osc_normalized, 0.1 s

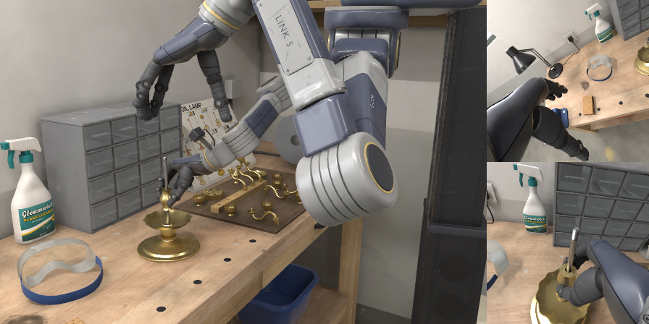R 529 33 135, 38 37 -85, 83 -53 14, 22, tips 15 28 124, 24 64 125, 6 65 125, -10 43 56, -22 42 51. L 322 374 413, 0 0 -100, -100 0 0, 96, tips 15 12 123, 21 -106 124, 4 -106 125, -13 -107 122, -28 -104 102. Base. Camera 47 1016 536, 27 -92 -28, -96 -28 0

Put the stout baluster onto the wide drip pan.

[-0.001, -0.001, -0.067, 0.000, 0.000, 0.000, 0.85, 0.000, 0.000, 0.000, 0.000, 0.000, 0.000, 0.000, 0.000, 0.000, 0.000, 0.000, 0.000, 0.000, 0.000, 0.000, 0.000, 0.000, 0.000, 0.000, 0.000, 0.000, -1.00, 0.000, 0.000, 0.000, 0.000, 0.000, 0.000, 0.000, 0.000, 0.000, 0.000, 0.000, 0.000, 0.000, 0.000, 0.000, 0.000, 0.000, 0.000]
